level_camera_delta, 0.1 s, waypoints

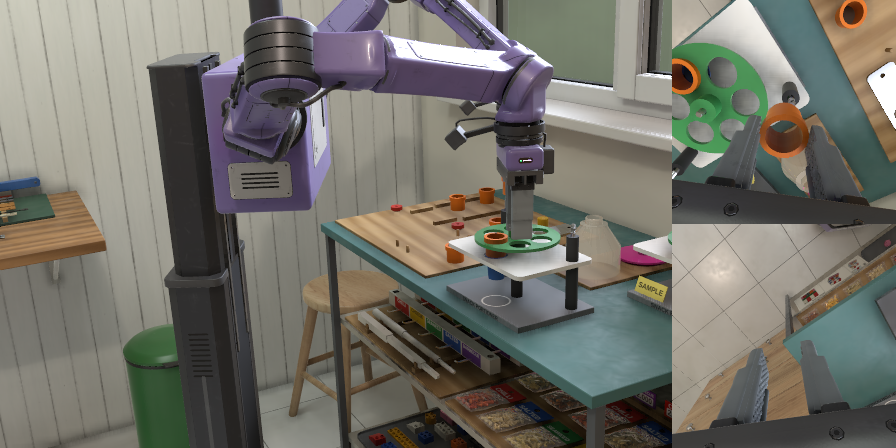R 239 368 1113, 0 100 -1, 3 1 100, 32. L 321 400 1553, -1 100 1, 34 -1 94, 42. Base. Camera 634, -2 30 95, 100 7 0

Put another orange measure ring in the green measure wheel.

R501500500500500499500 L530525426500492499490 B500500500
